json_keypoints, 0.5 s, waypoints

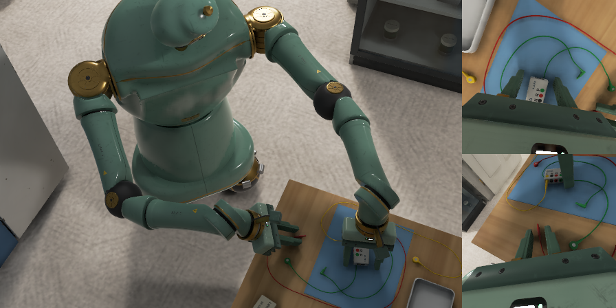R 714 100 13, 17 75 -64, 97 -22 -1, 24. L 836 214 17, 23 -15 -96, -49 -87 2, 60. Camera 1251 -181 1250, -55 15 -82, 35 93 -6
{"right": {"points": [694.3, 9.8, 90.3, 692.8, 104.7, 13.6, 736.0, 94.8, 13.3]}, "left": {"points": [809.1, 232.4, 132.2, 817.0, 179.6, 17.6, 855.6, 249.1, 15.9]}}

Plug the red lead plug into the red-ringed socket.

{"right": {"points": [695.2, 13.8, 90.1, 693.2, 108.8, 13.5, 736.5, 99.3, 13.4]}, "left": {"points": [809.2, 232.2, 132.4, 817.1, 179.5, 17.8, 855.8, 248.9, 16.1]}}
